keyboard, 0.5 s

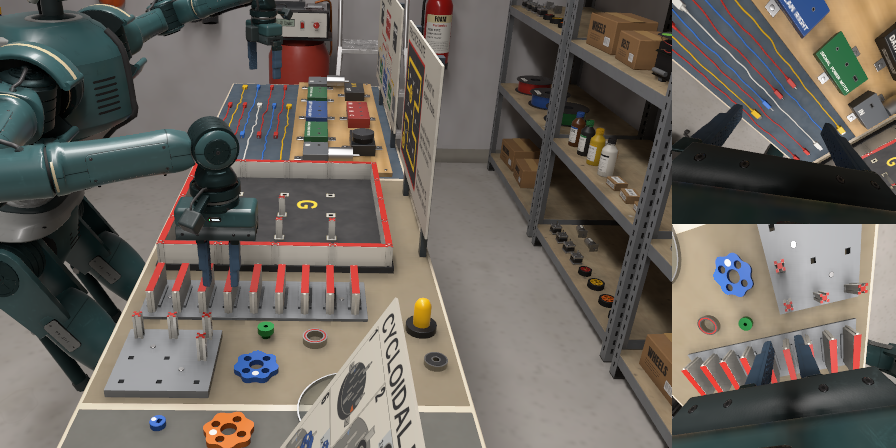R -157 508 835, 0 100 1, -100 0 -1, 29. L -177 411 1724, 0 100 0, 59 0 -81, 110. Base. Camera 1448, 1 45 90, 100 -3 0

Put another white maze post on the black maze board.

R> a14 f9 s82
